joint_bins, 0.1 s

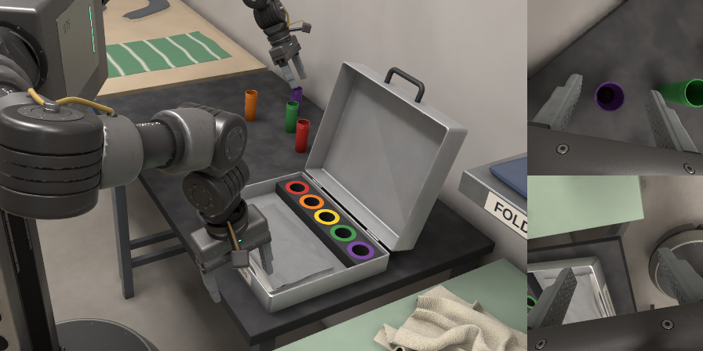R joints 114 59 -123 123 -62 -3 31, 466 -358 193, 19 11 -97, -84 -50 -23, 85. L joints 96 69 -124 75 -33 15 -98, 579 593 119, 47 -18 -87, -37 -93 0, 66. Torso joints 799. Base. Camera 486 -1074 863, 1 84 -55, 100 3 6

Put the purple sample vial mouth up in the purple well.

128 128 128 128 128 128 128 197 119 125 129 123 136 129 128 121 128 128 128 128
